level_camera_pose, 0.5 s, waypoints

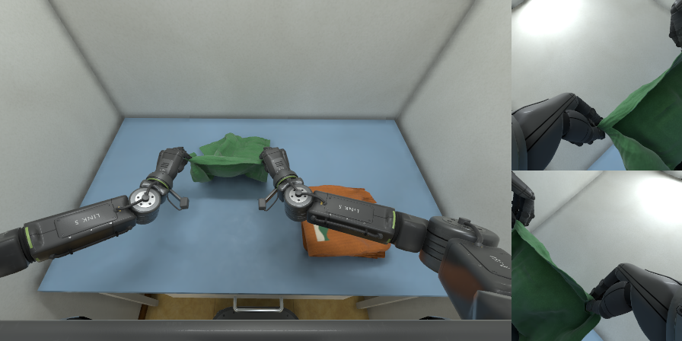R 23 532 422, -24 71 67, -23 -71 67, 0, tips 12 32 105, 18 43 106, 4 42 106, -10 38 102, -23 40 92. L -205 531 422, 15 71 69, -15 71 -69, 0, tips 10 -35 105, 21 -39 104, 2 -43 106, -11 -38 103, -23 -39 92. Base. Head 0 54. Camera 1499, 0 82 58, 100 0 0
R506633355476571567477429567000t500500500i500500500m500500500r500500500l500500500 L449633356515571569485571431000t500500500i500500500m500500500r500500500l500500500 B500500500 E500500

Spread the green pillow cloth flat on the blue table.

R506645339476571566476429567000t502517494i499491497m500496497 L449645339515571569485571431000t504482493i495507496m501506497
